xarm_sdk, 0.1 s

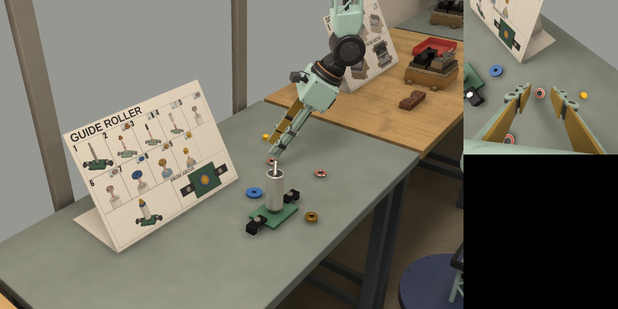R 473 -543 70, 33 -40 -86, -77 -64 0, 55. Camera 1548 198 816, -65 -56 -52, -64 77 -1
arm.set_servo_cartesian([473.4, -542.6, 70.5, -179.9, -30.9, -50.6])
arm.set_gripper_position(263)

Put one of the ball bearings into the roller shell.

arm.set_servo_cartesian([478.6, -548.6, 54.5, -180.0, -30.9, -50.6])
